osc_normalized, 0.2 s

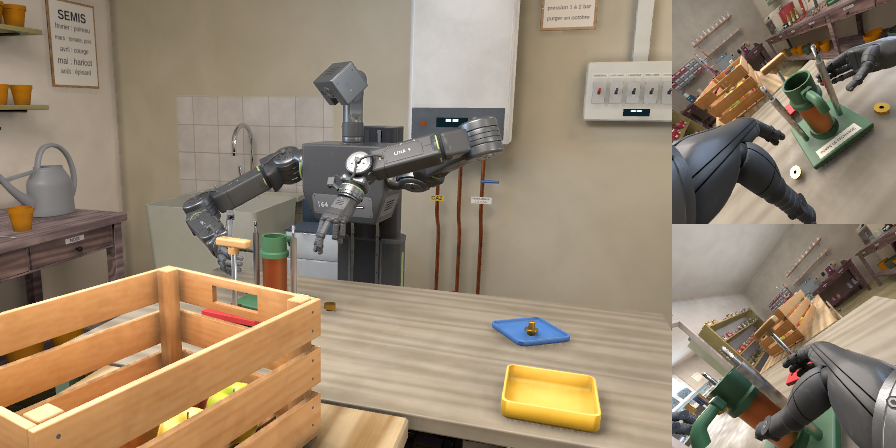R 563 -33 955, 4 100 -7, 100 -4 0, 74, tips 13 -4 104, 17 82 105, 3 84 105, -10 85 102, -24 85 87. L 470 129 980, 0 -10 -99, -100 9 -1, 81, tips 12 10 103, 20 -88 105, 6 -90 105, -8 -34 55, -18 -33 50. Base. Camera 1690 732 1302, -88 -42 -20, -43 90 1

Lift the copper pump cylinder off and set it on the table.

[0.007, 0.179, -0.016, 0.000, 0.000, 0.000, -0.82, 0.001, -0.024, -0.002, 0.000, 0.012, 0.001, 0.000, 0.000, 0.000, 0.000, -0.008, 0.000, 0.000, -0.007, 0.004, 0.000, 0.003, 0.000, 0.000, 0.000, 0.000, -1.00, 0.000, 0.000, 0.000, 0.000, 0.000, 0.000, 0.000, 0.000, 0.000, 0.000, 0.000, 0.000, 0.000, 0.000, 0.000, 0.000, 0.000, 0.000]
